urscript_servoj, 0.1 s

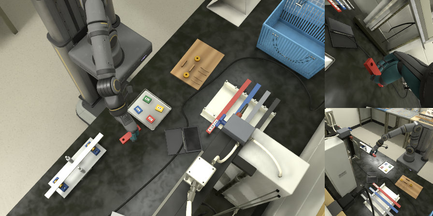R joints 82 -4 41 117 30 26 -50, 421 -250 84, 6 -18 -98, 96 -25 10, 19, tips 13 23 104, 18 55 105, 4 56 105. Torso joints 519. Base. Camera 726 -457 1222, -23 29 -93, 79 61 0
servoj([1.4284, -0.0655, 0.7172, 2.0460, 0.5194, 0.4499, -0.8732])
rq_move(194)
set_thumb([0.013, 0.023, 0.104])
set_index([0.018, 0.055, 0.105])
set_middle([0.004, 0.056, 0.105])
set_torso([0.519])
set_base([0.000, 0.000, 0.0000])

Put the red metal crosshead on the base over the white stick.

servoj([1.4924, -0.0187, 0.7732, 1.9932, 0.0762, 0.4196, -0.3402])
rq_move(241)
set_thumb([0.014, 0.037, 0.100])
set_index([0.017, 0.046, 0.102])
set_middle([0.004, 0.052, 0.104])
